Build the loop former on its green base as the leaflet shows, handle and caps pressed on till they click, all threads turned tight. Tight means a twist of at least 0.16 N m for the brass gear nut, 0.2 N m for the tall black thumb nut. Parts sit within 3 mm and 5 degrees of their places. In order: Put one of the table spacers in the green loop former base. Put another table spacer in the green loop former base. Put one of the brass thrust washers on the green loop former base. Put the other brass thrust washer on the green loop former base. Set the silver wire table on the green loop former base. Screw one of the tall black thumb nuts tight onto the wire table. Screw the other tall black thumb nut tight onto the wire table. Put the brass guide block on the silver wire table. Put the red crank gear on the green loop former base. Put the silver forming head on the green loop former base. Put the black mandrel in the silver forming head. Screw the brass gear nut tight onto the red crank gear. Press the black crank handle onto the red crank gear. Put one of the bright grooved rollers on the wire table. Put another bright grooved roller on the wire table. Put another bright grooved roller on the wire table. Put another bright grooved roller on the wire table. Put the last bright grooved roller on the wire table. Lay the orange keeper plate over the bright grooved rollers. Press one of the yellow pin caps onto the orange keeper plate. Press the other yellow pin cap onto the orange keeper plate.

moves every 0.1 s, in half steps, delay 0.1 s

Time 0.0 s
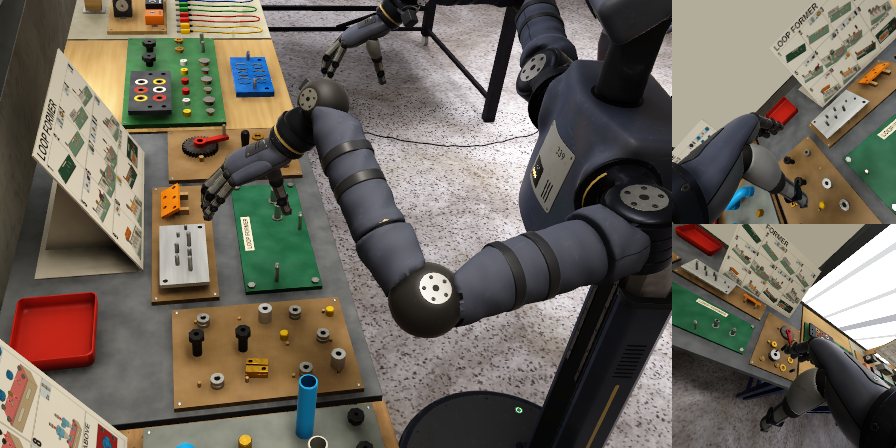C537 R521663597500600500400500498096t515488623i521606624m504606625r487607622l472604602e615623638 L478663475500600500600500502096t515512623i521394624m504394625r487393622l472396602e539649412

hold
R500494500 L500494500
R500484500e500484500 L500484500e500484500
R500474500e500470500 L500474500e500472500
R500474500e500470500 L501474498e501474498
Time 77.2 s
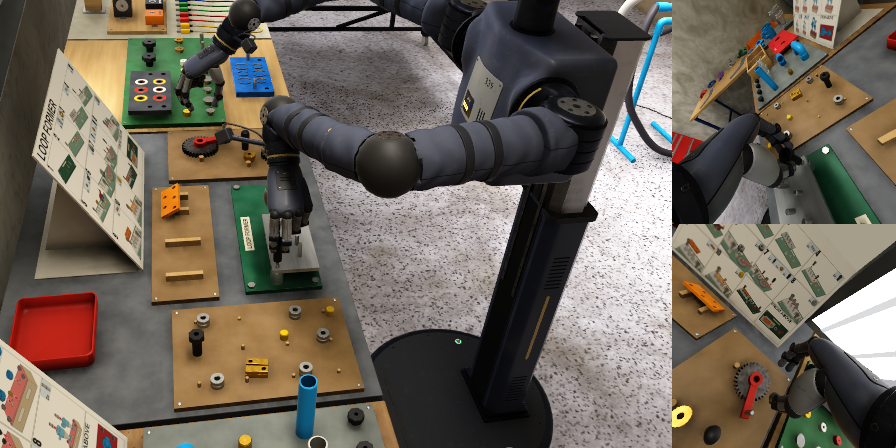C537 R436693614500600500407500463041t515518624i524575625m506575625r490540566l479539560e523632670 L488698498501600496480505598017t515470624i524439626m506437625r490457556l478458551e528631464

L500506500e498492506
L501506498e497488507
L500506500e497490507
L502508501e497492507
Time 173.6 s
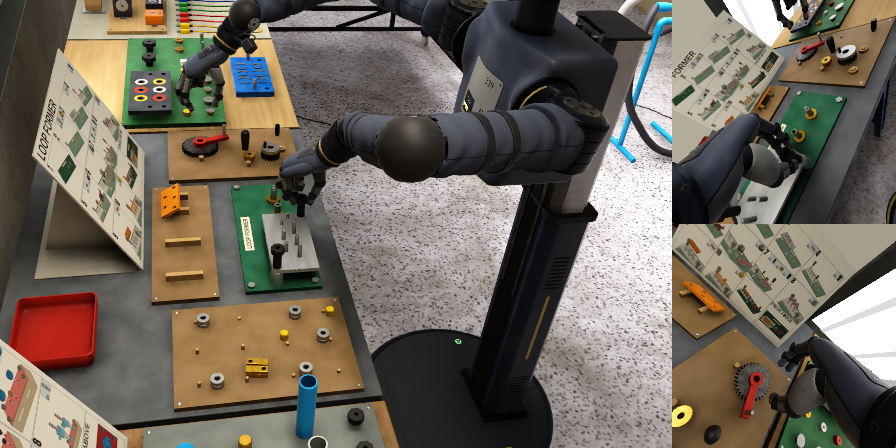C537 R437693614500600500407500463041t515518624i524575625m506575625r490540566l479539560e523632670 L497702538500600500593500464015t520469624i524438625m505441625r490457556l478458551e534620456

L499498502500540500500
L498500499498576499500e519460486
L498498499500566500500
L497498501502530501500t493466484m501515492
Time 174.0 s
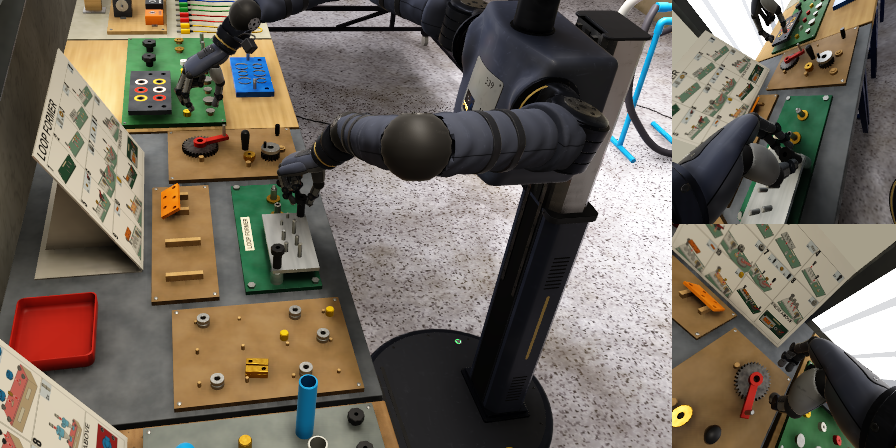C537 R437693614500600500407500463041t515518624i524575625m506575625r490540566l479539560e523632670 L497702538501600499580499440014t520468624i525438625m504441625r490457556l478458551e536617454

L497498501502508501500
Lt490466484
L497498501500502500500
L499498502500516500500t489466483
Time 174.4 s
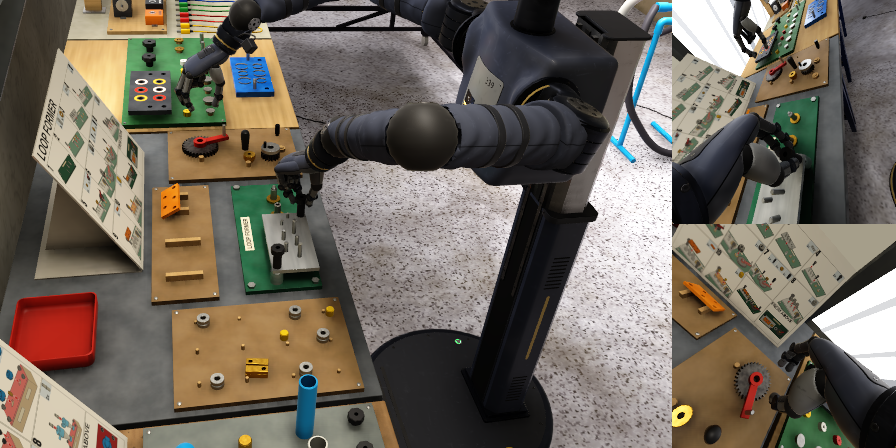C537 R437693614500600500407500463041t515518624i524575625m506575625r490540566l479539560e523632670 L497702538500600500571500430013t522468624i525438625m503442624r490457556l478458551e537614454

L500500500498536499500e499474513
L497498501500538500500t488466483
L497498501500522500500e499486506
hold
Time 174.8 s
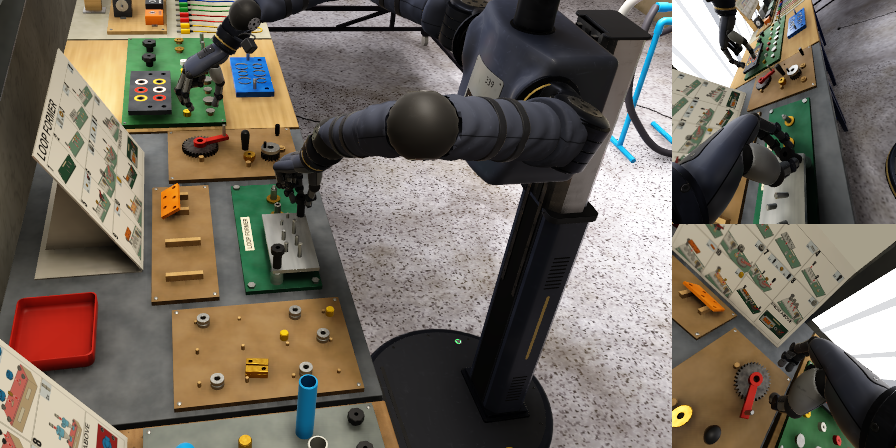C537 R436693614500600500407500463041t515518624i524575625m506575625r490540566l479539560e523632670 L497702538500600500558500418013t522468624i525438625m503442624r490457556l478458551e536610456

Lt490466483i496519492
hold
L501498503500510500500t498467484i495523491m502516492
L506500501500526500500t517482493i496519493m501512494e500502500
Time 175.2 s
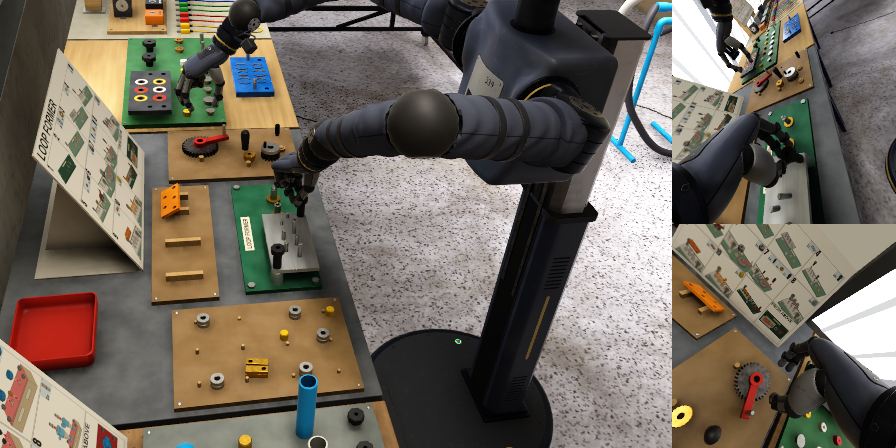C537 R436694614500600500407500463041t515518624i524575625m506575625r490540566l479539560e523632670 L496702538500600500555500417000t501452616i524439625m504446622r490457556l478458551e536611456

L506500496498536499500t516486495i497517494e502536479
R503494493 L508500491501528498500i498516494m497514494
R501496492 L509500489501512498500t514485494i498516494m498516492
R502498494500498500500 Lt514485493i498518492m497518491
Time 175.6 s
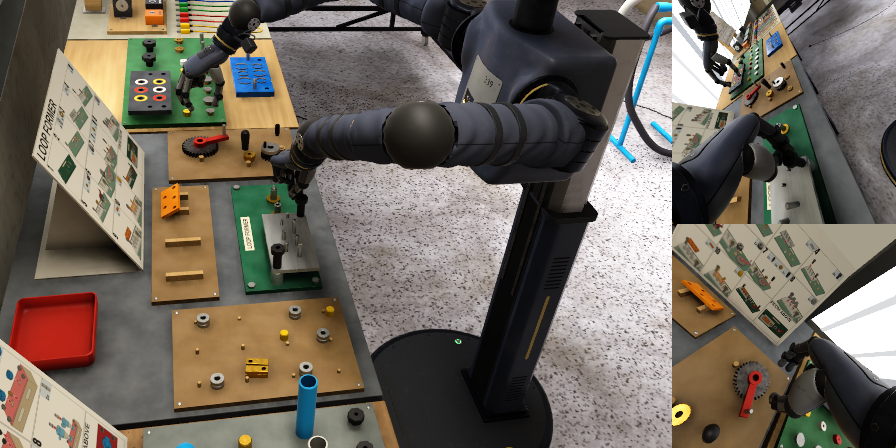C537 R436694615500600500407500463041t515518624i524575625m506575625r490540566l479539560e523632670 L496701540499600501538501407000t504446615i522443625m508444624r490457556l478458551e536616454

L508502491i498519492
Lt515484492i497519492m501520489
Lm499520489
R502496496 Lt512490496i494514494m498514492r500501501l500501501
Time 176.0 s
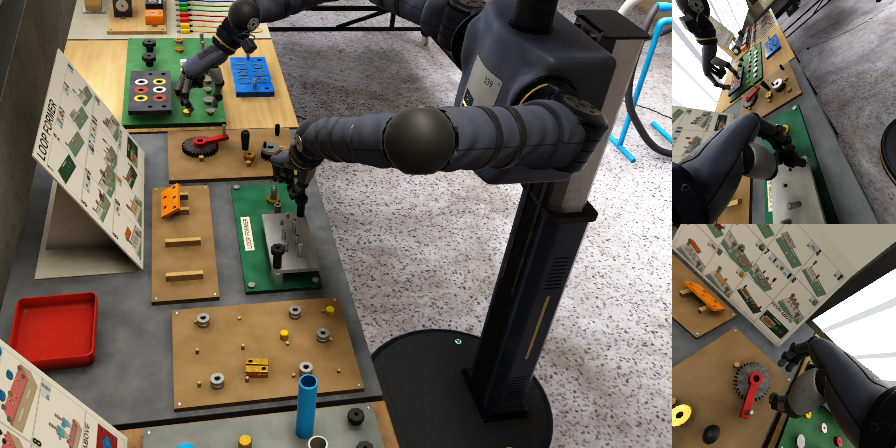C537 R436694614500600499407500463041t515518624i524575625m506575625r490540566l479539560e523632670 L496701540499600501537501407000t505446616i527445625m507443626r490457556l478458551e536616453

Lt509512505i495498499m499499498r500501502l501501503
Lt506533508i496481501m500483500r500502505l501502507
R503498497 Lt506538508i499479500m499484499r500502509l501502505
L512506492t507544508i499479500m499484500l500501502
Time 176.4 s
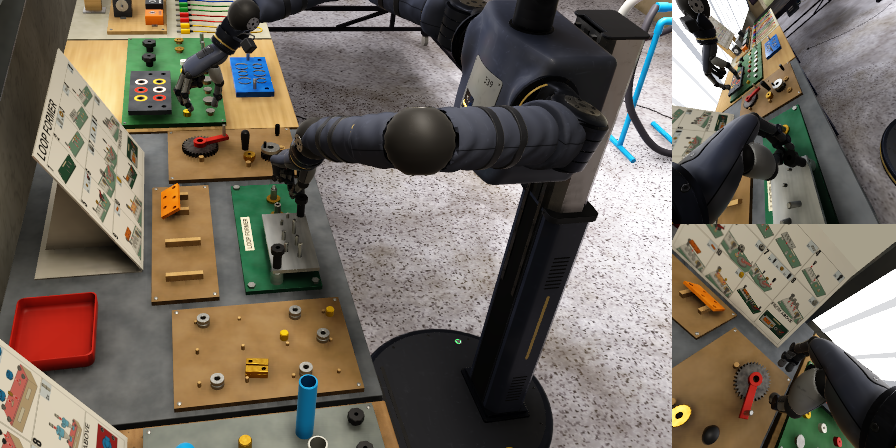C537 R436694614500600499407500463041t515518624i524575625m506575625r490540566l479539560e523632670 L496701539499600501537501407000t506447616i525440625m508438625r490458558l479459554e537616453

Lt509544504i499490500m499490500l500500502
Lt509519500r500500502l500500502
Lt504500500
Lt501491501i500501500l500500502
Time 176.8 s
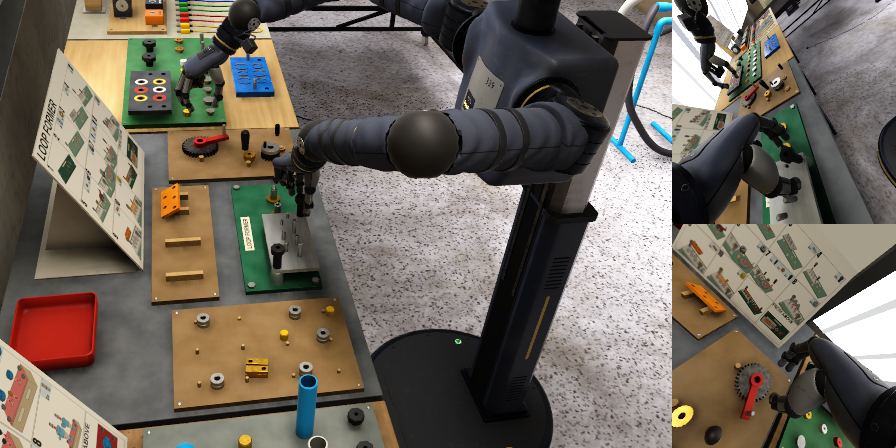C537 R437693613500600500407500462041t515518624i524575625m506575625r490540566l479539560e523632670 L497701538500600500537501407059t514495624i524420626m506421625r490460566l478461558e537616453

L500500500
Ll501500501
hold
hold
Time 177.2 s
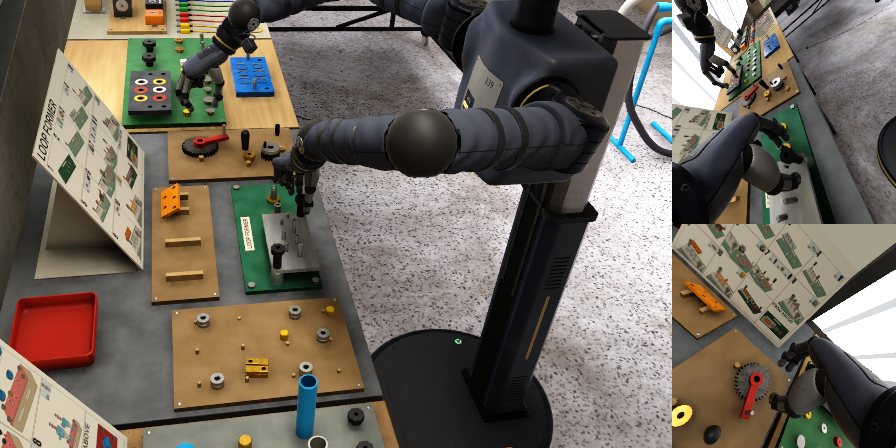C537 R436694614500600500407500462041t515518624i524575625m506575625r490540566l479539560e523632670 L497701538500600500537500407051t516487625i524421626m506421625r490460566l478461559e537616453

hold
L501486498
L501466494500498500500
L497458471500490500500
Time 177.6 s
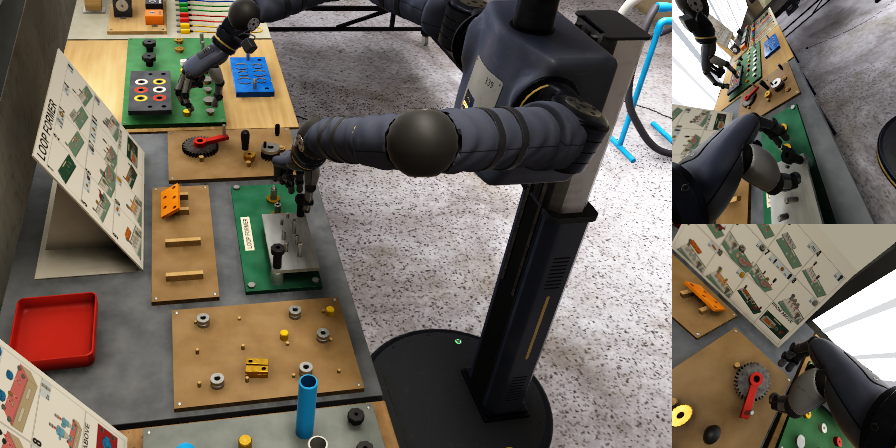C537 R436694614500600500407500463041t515518624i524575625m506575625r490540566l479539560e523632670 L497700538500600500537500407050t516486625i524421626m506421625r490460566l479461560e537616453

L493466440500478500500
L489478415500470500500e549472456
L489490404500466500500e555492447
L488496401500464500500e561514439
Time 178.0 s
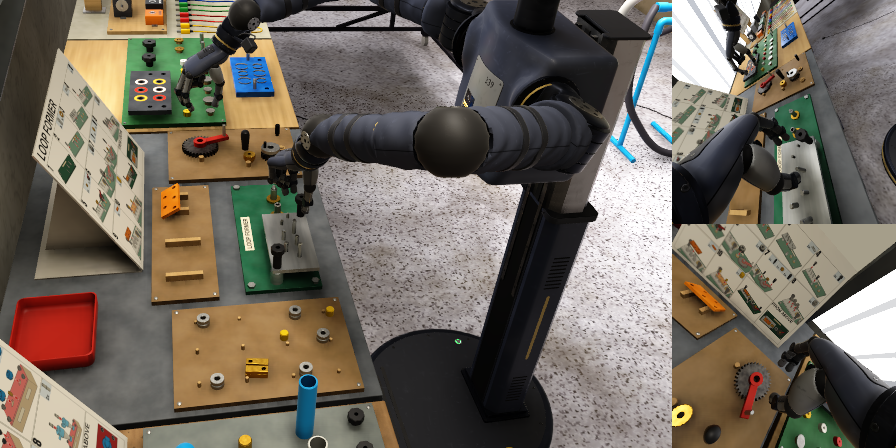C537 R436693614500600500407500462041t515518624i524575625m506575625r490540566l479539560e523632670 L495693525500600500552500415050t515486625i524421626m506421625r490460566l479461560e545611445

L491500400501462498500e563528440
L489500399500462500500e561522448
L488500401498464499500e559526454
L488500401498464499500e556526461
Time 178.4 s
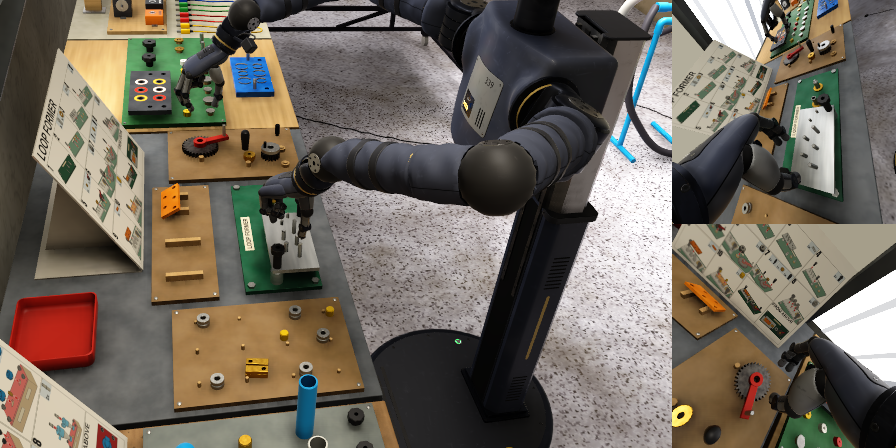C537 R436693614500600500407500462041t515518624i524575625m506575625r490540566l479539560e523632670 L492693503500600501573501432050t515486625i524421626m506421625r490460566l479461560e558615433

L488500401498462499500
L488500401500462500500
L488500401500464500500
L489500399500464500500e546524478
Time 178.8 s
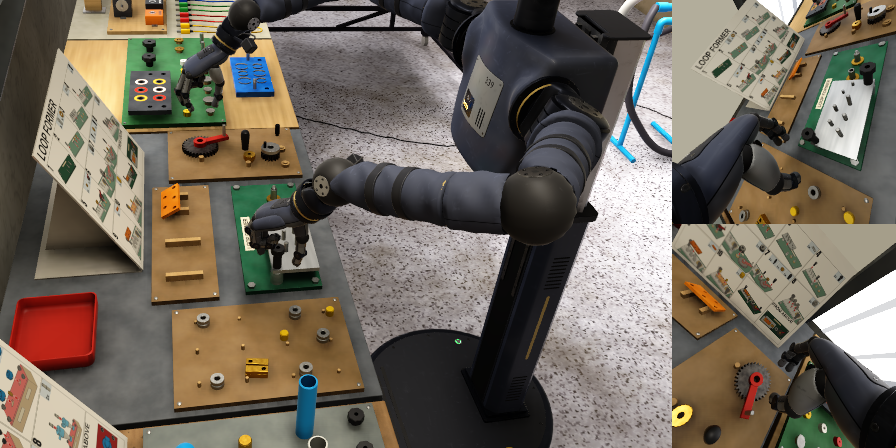C537 R436694614500600500407500462041t515518624i524575625m506575625r490540566l479539560e523632670 L489693482500600501589500455050t515486625i524421626m506421625r490460566l479461560e570619425

L487500399497462501500
L488502401498462499500
L487502403500464500500
L488518406500466500500
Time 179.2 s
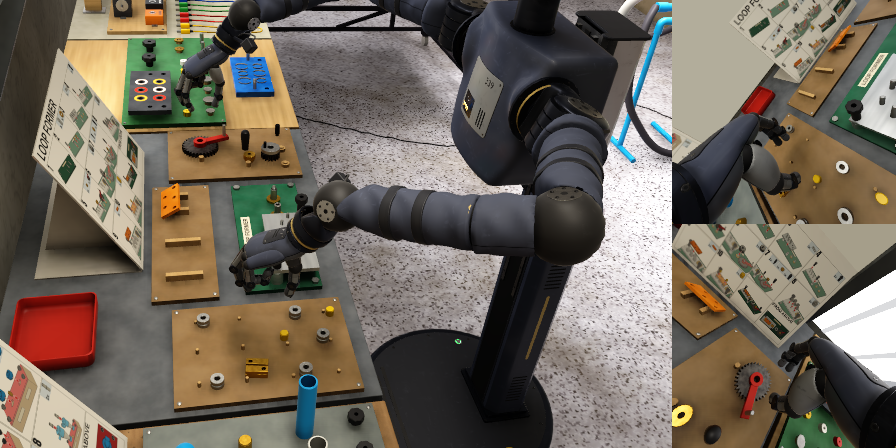C537 R437693614500600500407500462041t515518624i524575625m506575625r490540566l479539560e523632670 L487693461500600501598500481050t515486625i524421626m506421625r490460566l479461560e578623421

L490536413497468501500
L492554431498474499500
L495564456500484500500e488514502
L496560479499492502500
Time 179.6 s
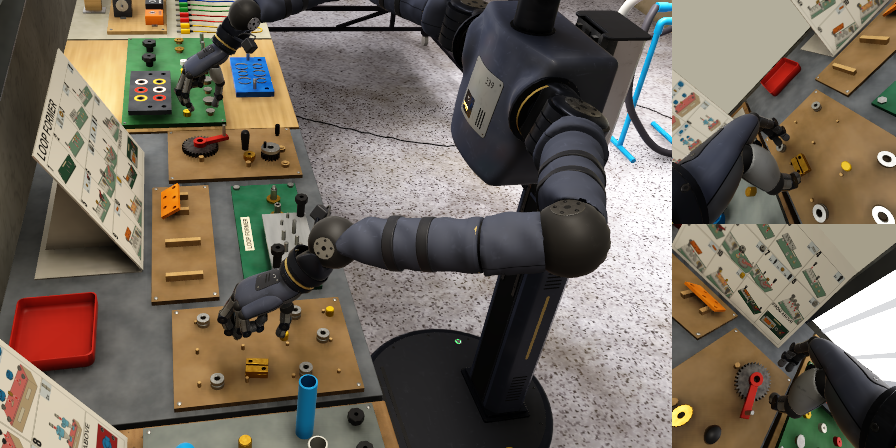C537 R436693614500600500407500463041t515518624i524575625m506575625r490540566l479539560e523632670 L484704444501600501600499503050t515486625i524421626m506421625r490460566l479461560e580628420

L499548491
L501530498
hold
hold
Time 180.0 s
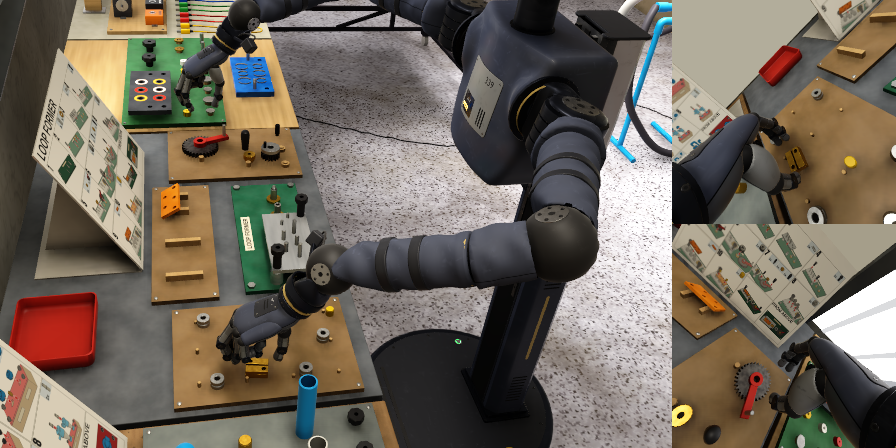C537 R436694614500600500407500463041t515518624i524575625m506575625r490540566l479539560e523632670 L484711442500600500600500504050t515486625i524421626m506421625r490460566l479461560e578630420

hold
hold
L502508501501498498500
L502518501
L502522501
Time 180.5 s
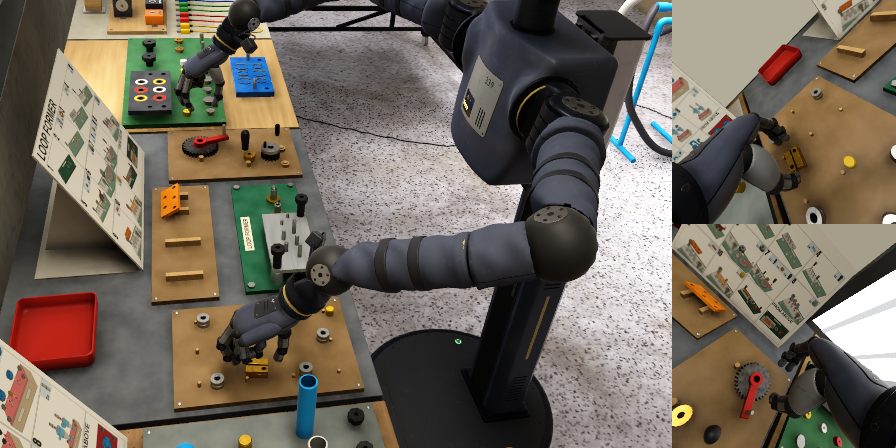C537 R437694614500600500407500463041t515518624i524575625m506575625r490540566l479539560e523632670 L484712443500600501600499505050t515486625i524421626m506421625r490460566l479461560e578630420

L500522500
L500520500
L500516500498500499500
hold
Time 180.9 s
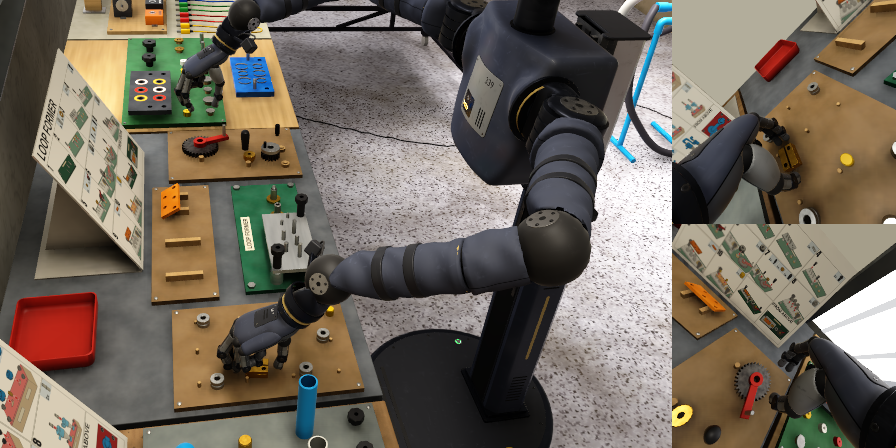C537 R436694614500600500407500462041t515518624i524575625m506575625r490540566l479539560e523632670 L484717443501600500600499505050t515486625i524421626m506421625r490460566l479461560e577632421

L500502500
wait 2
Lt500496500i500505500m500505500
hold
Lt499495500i500505500m500505500
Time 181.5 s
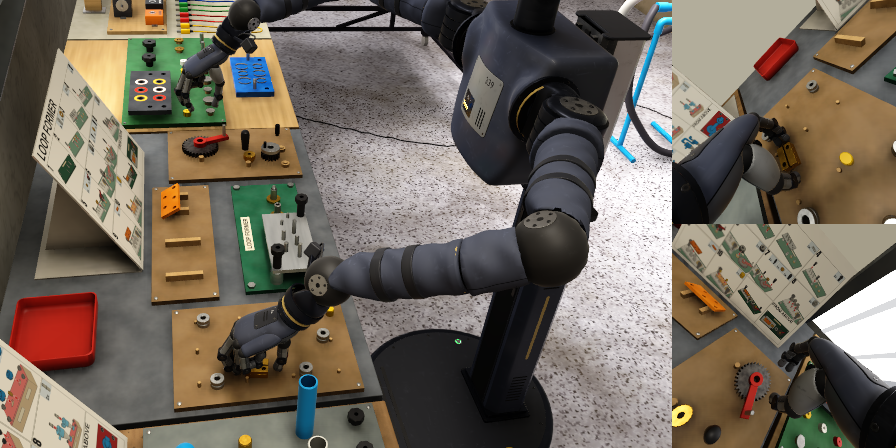C537 R436694614500600500407500463041t515518624i524575625m506575625r490540566l479539560e523632670 L484717443501600500600499505046t516485625i524423626m506423625r490460566l479461560e576632421

Lt499495500i500506500m500505500
Li500506500m500505500
Lt500495500i500506500m500505500
Lt500495500i500501500m500505500
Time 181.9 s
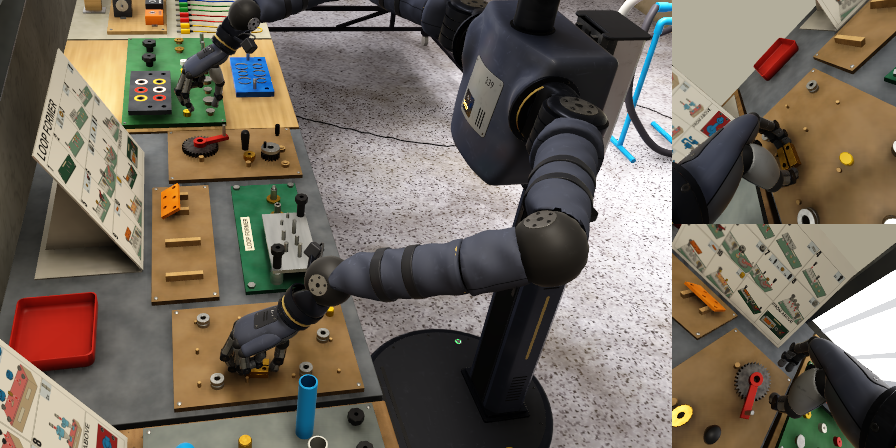C537 R436694614500600500407500463041t515518624i524575625m506575625r490540566l479539560e523632670 L484717443501600500600499505035t515480625i524430626m506429625r490460566l479461560e576632421

Lt500499500i500499500m500502500
Lt501494499i499504499m500502499r500500499
Lt501488497i499507498m500505498r500500497l500500497
Lt501484496i499509498m500507497
Lr500500497
L502488501m500507498r500500497l501500498
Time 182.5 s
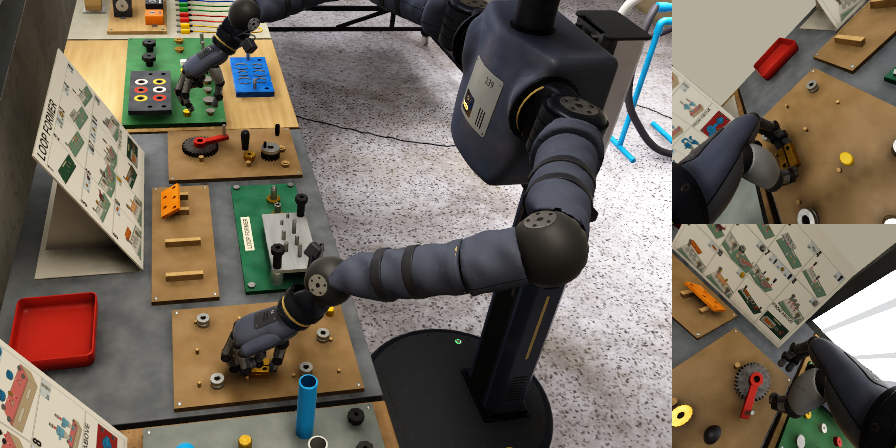C537 R436694614500600500407500463041t515518624i524575625m506575625r490540566l479539560e523632670 L484717443501600500600499505031t515478624i524431625m506431625r490460564l479461557e576632421

L502470501i499509498r500500497l501499498
L500444504501502503500r500500497l501499498e525492493
L500422511501504503500m499508498r500500497l500500498
L502416531500512500500
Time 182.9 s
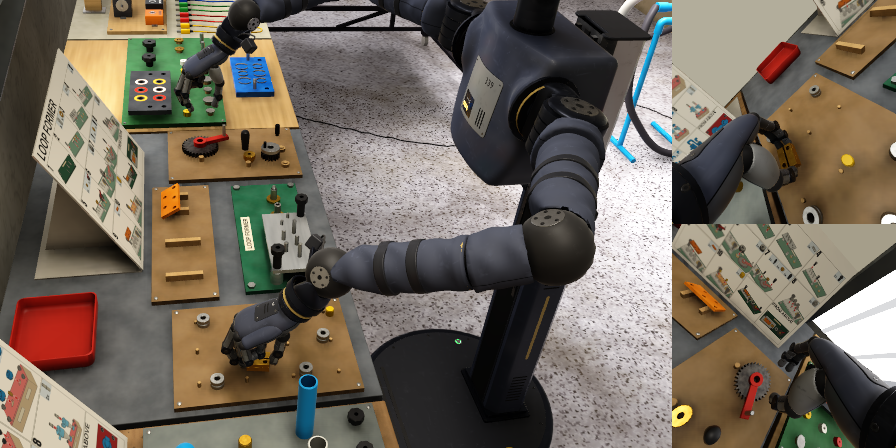C537 R436694614500600500407500463041t515518624i524575625m506575625r490540566l479539560e523633670 L484711443500600500600500504031t515477624i524432625m507431625r490460561l479460555e579631420

L502420555500524500500r500499497l500500498
L503442575500534500500
L503466589501542498500
L504486597501544498500i499508499r499499499l500499499e467488510
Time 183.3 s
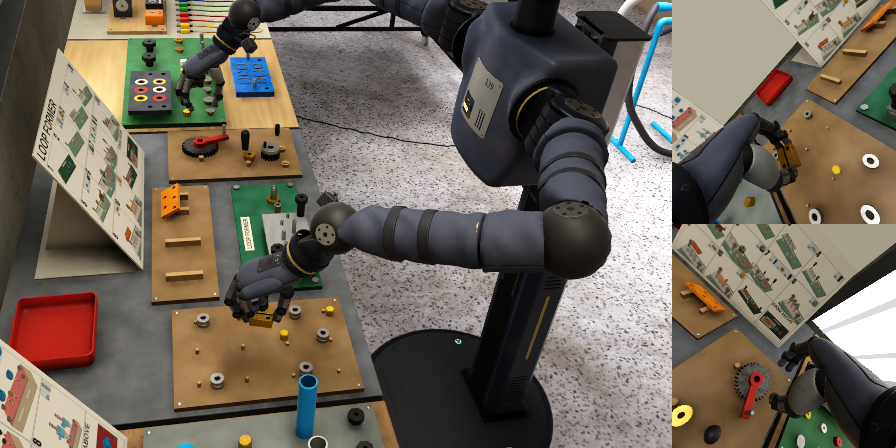C537 R437693614500600500407500463041t515518624i524575625m506575625r490540566l479539560e523633670 L485696453499600500599501489031t514478624i524432625m506431625r490459558l479460552e581627420

L505496600500546500500e465488511
L505498600500546500500e456492516
L505500600500544500500i499508498r500499499l500499499e453498519
L505498600500544500500e449498522
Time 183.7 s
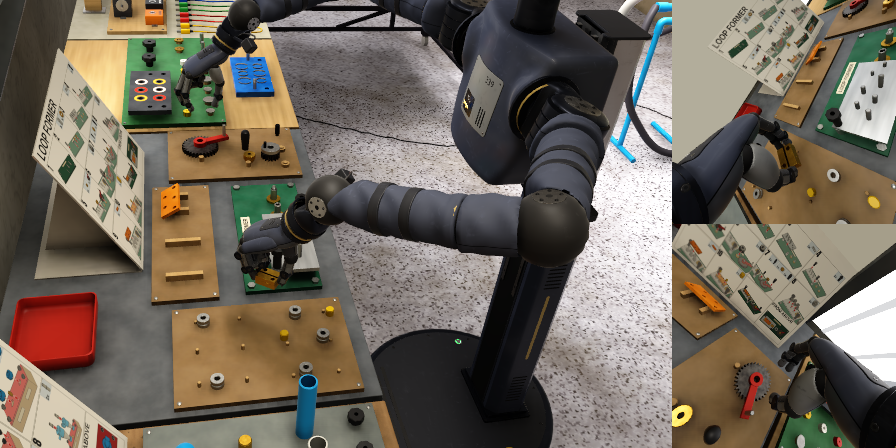C537 R436694614500600500407500463041t515518624i524575625m506575625r490540566l479539560e523632670 L486694474500600500590500457031t515478624i524432626m506431626r490459557l478459552e573625423

L505500600502546501500e449500524
L506500598502546501500
L506500598501544498500
L506498598501544498500
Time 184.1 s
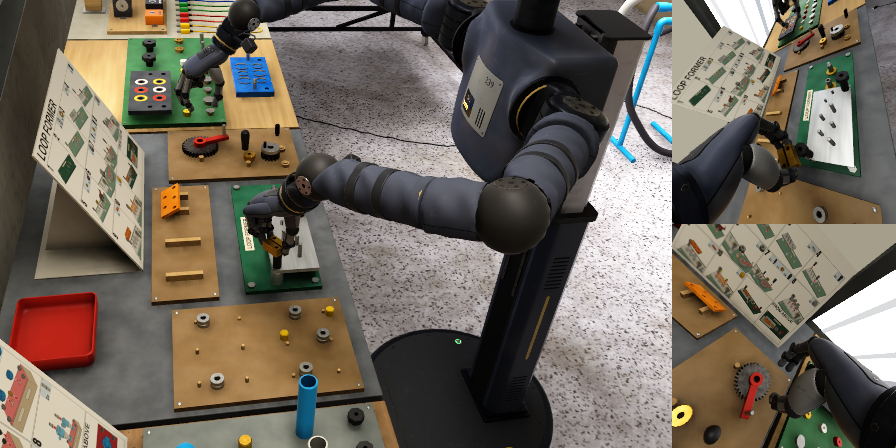C537 R436694614500600500407500463041t515518624i524575625m506575625r490540566l479539560e523632670 L488694496500600500571500429031t514478624i524432626m506431625r490458556l478458551e562625428

L505498600502544501500e439510541
L506502598502544501500e439510546
L504508597500544500500e436518553
L504520587500540500500e443524552
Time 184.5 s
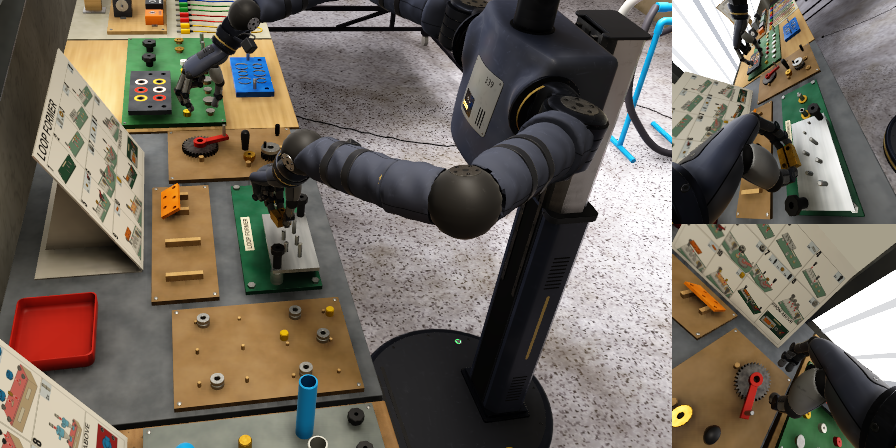C537 R436694614500600500407500463041t515518624i524575625m506575625r490540566l479539560e523632670 L489694517500600500544500410031t514478624i524432626m506431625r490458556l478458551e549627437

L503530569500532500500
L504538547500520500500
L502536525500510500500
L503528508
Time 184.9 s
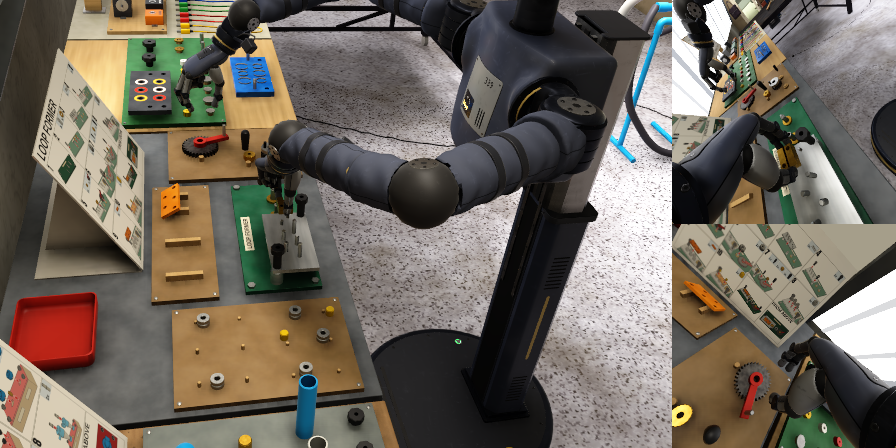C537 R436694614500600500407500463041t515518624i524575625m506575625r490540566l479539560e523632670 L490700532500600499522499402031t514478624i524432626m506431625r490458556l478458551e539633447

hold
L500502500
hold
hold
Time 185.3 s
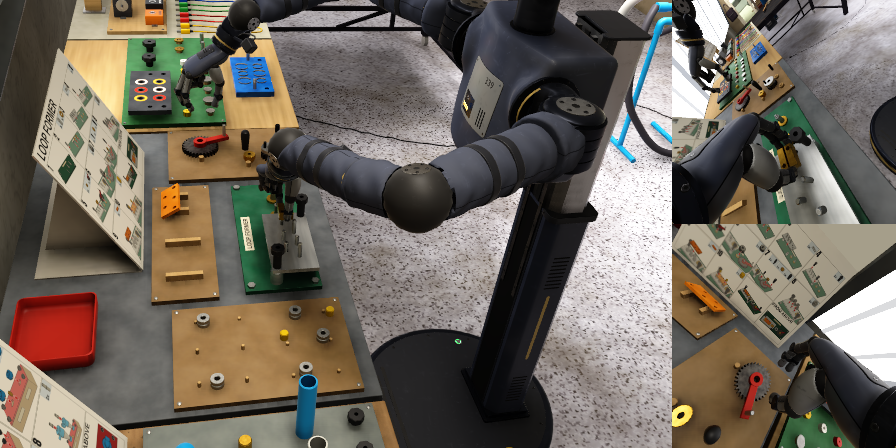C537 R436694614500600500407500463041t515518624i524575625m506575625r490540566l479539560e523632670 L490704533500600499520499402031t514478624i524432626m506431625r490458556l478458551e538635448

hold
L500500500503498499500
L499502502503496499500
L500504500501496498500
L500506500
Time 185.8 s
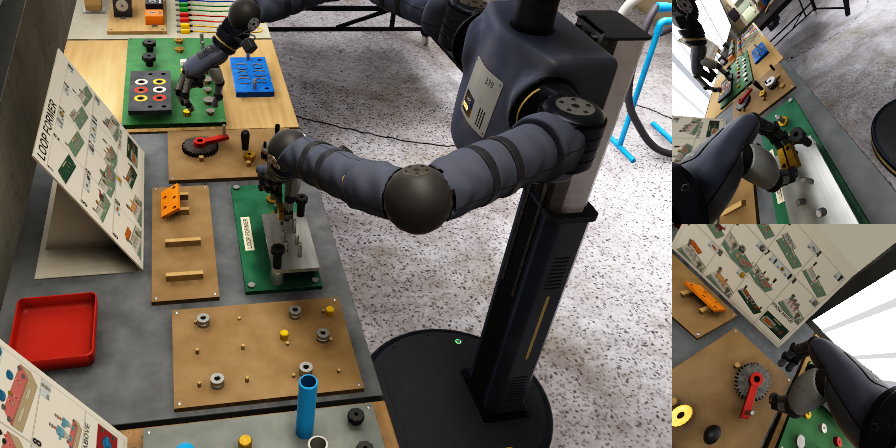C537 R436694614500600500407500463041t515518624i524575625m506575625r490540566l479539560e523632670 L490704533501600501522500402031t514478624i524432626m506431625r490458556l478458551e538636448

L500506500
L500506500
L500504500
L500504500
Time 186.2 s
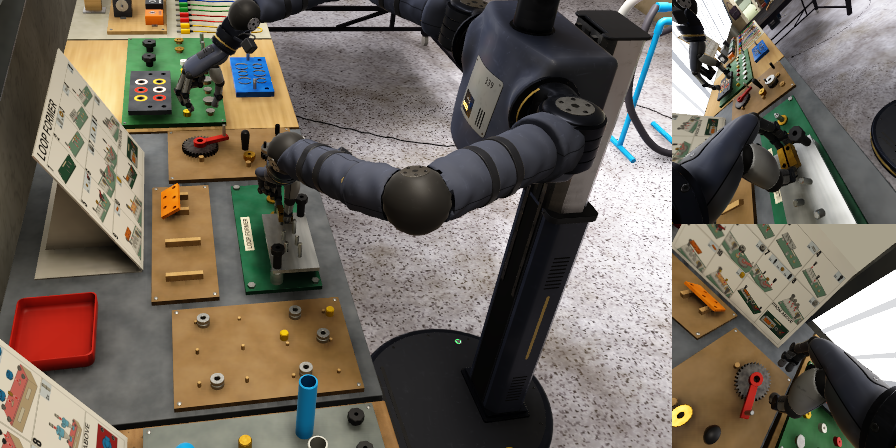C537 R436694614500600500407500463041t515518624i524575625m506575625r490540566l479539560e523632670 L490706533502600500522500403031t514478624i524432626m506431625r490458556l478458551e538636448

L500506500
L500506500
L500506500
L500506500
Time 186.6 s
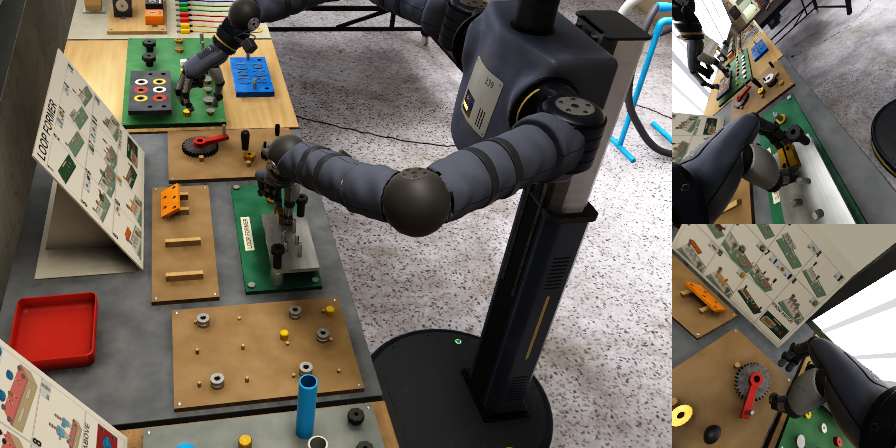C537 R436694614500600500407500463041t515518624i524575625m506575625r490540566l479539560e523632670 L490707533502600500522500403031t514478624i524432626m506431626r490458556l478458551e538637448

L502506501
L502504501
L500502500
hold
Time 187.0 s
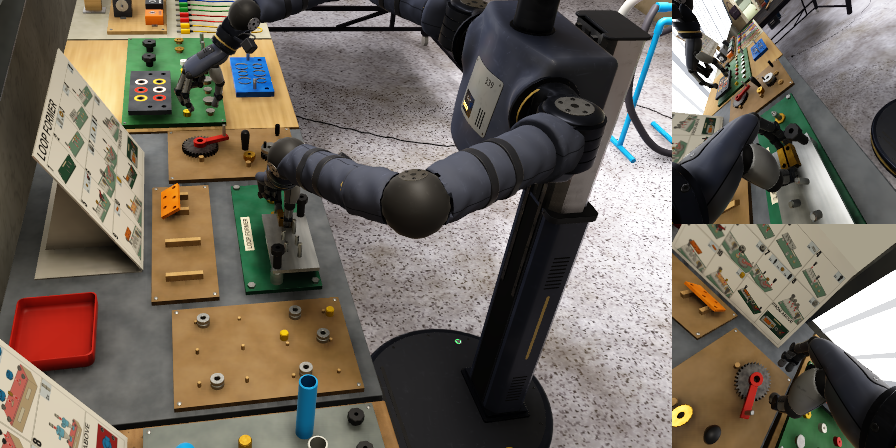C537 R436694614500600500407500463041t515518624i524575625m506575625r490540566l479539560e523632670 L490708533501600500522500403031t514478624i524432626m506431626r490458556l478458551e538638448

hold
R501502498500518500500 Lt501489498i499506498m500505498r500499500
R499508497500538500500 Lt500496499i500502499m500502499
R499512493500558500500 Lt500501500i500499500m500499500r500501500
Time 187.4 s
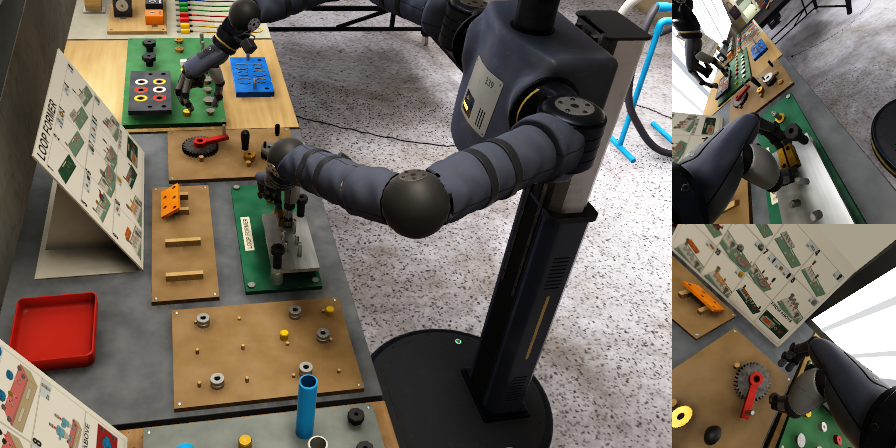C537 R437694614500600500406500467041t515518624i524575625m506575625r490540566l479539560e523632670 L490708533501600500522500403031t514478624i524432626m506431625r490458556l478458551e538638448

R498514490500572500500 L501496498t500502500i500498500m500498500r500501500
R497516488500584500500e460496457 L501476498t500503500i500497500m500497500
R497518488501590498500e449500441 L501452494499498502500t500504500i500496500m500496500
R496520489503592499500e447506431 L500432474499488502500t500505500i500492500m500494500r500500503l500502504
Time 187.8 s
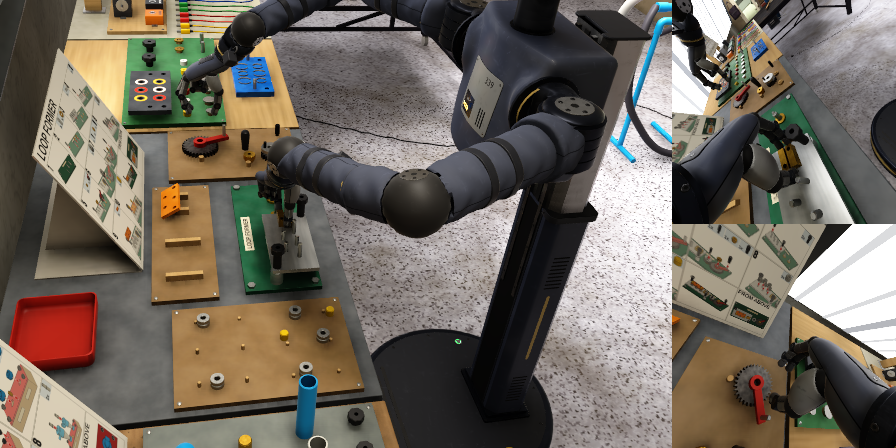C537 R436697612500600499401500517041t515518624i524575625m506575625r490540566l479539560e517633665 L490706533501600500522500403036t514480624i524430626m506429625r490458556l478458551e538637448

R498526490503588499500e448512423 L502428451499478502500t501502500i500494500r500501503l500501503
R498530490502576501500e456514429 L502444425500466500500r500501507l501502506e555452447
R499532491500560500500 L503468406500458500500l500500503e566462443
R501532494501540498500 L502486399500454500500l500500503e572472444
